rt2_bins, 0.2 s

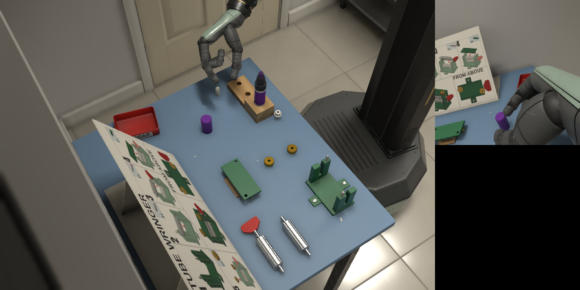R 617 96 125, 14 78 -61, 98 -17 0, 14, tips 20 33 148, 21 78 149, 8 53 89, -13 49 79. Base. Camera 900 868 1036, -17 -53 -83, -93 37 -4

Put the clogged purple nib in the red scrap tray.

0 102 125 153 128 128 149 253 128 134 126 129 123 126 128 128 127 128 128 127 128 128 128
